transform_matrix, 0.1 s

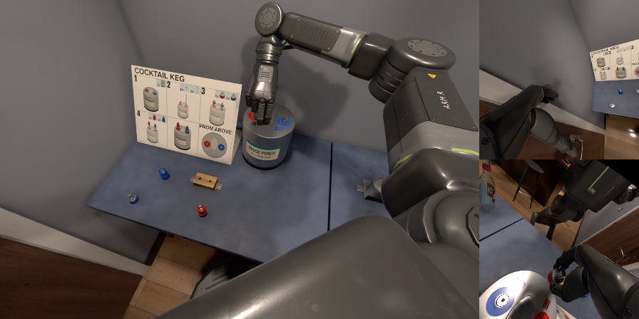R 429 -267 264, 0 2 -100, -82 57 1, 24, tips 15 27 124, 24 65 125, 6 66 125, -10 42 56, -22 42 51. L 344 354 612, 0 0 -100, -100 0 0, 96, tips 15 12 123, 21 -106 124, 4 -106 125, -13 -107 122, -28 -104 102. Base. Head -23 54. Camera 58 -29 660, 53 -23 -81, -40 -92 0
right matrix: -0.571 -0.821 -0.005 0.429 -0.821 0.571 0.016 -0.267 -0.011 0.013 -1.000 0.264; gripper: 0.024; thumb: 0.015 0.027 0.124; index: 0.024 0.065 0.125; middle: 0.006 0.066 0.125; ring: -0.010 0.042 0.056; little: -0.022 0.042 0.051
left matrix: 0.000 -1.000 -0.002 0.344 -1.000 0.000 0.003 0.354 -0.003 0.002 -1.000 0.612; gripper: 0.096; thumb: 0.015 0.012 0.123; index: 0.021 -0.106 0.124; middle: 0.004 -0.106 0.125; ring: -0.013 -0.107 0.122; little: -0.028 -0.104 0.102
base: 0.000 0.000 0.000
head: -0.408 0.950

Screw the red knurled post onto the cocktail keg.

right matrix: -0.452 -0.892 -0.004 0.476 -0.892 0.452 0.004 -0.276 -0.002 0.005 -1.000 0.273; gripper: 0.009; thumb: 0.016 0.040 0.120; index: 0.023 0.059 0.123; middle: 0.006 0.058 0.122; little: -0.021 0.041 0.051
left matrix: 0.000 -1.000 -0.001 0.344 -1.000 0.000 0.002 0.354 -0.002 0.001 -1.000 0.612
